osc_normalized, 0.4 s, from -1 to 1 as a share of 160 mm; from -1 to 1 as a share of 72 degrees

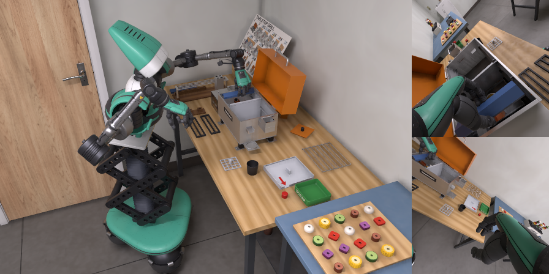R 309 -366 399, 0 0 -100, 94 33 0, 34, tips 15 22 125, 24 71 125, 7 71 125, -10 40 66, -21 39 59. L 519 269 189, -3 18 -98, -39 90 18, 30, tips 21 -5 125, 24 -50 122, 6 -50 118, -10 -40 66, -22 -38 59. Base. Camera 596 -1640 1265, -12 81 -58, 99 12 -4

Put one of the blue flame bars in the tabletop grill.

[0.000, 0.000, 0.000, 0.000, 0.000, 0.000, 0.30, 0.000, 0.000, 0.000, 0.000, 0.000, 0.000, 0.000, 0.000, 0.000, 0.000, 0.000, 0.000, 0.000, 0.000, 0.000, -0.001, 0.002, -0.140, 0.004, -0.001, -0.003, 0.70, 0.000, 0.000, 0.000, 0.000, 0.000, 0.000, 0.000, 0.000, 0.000, 0.000, 0.000, 0.000, 0.000, 0.000, 0.000, 0.000, 0.000, 0.000]
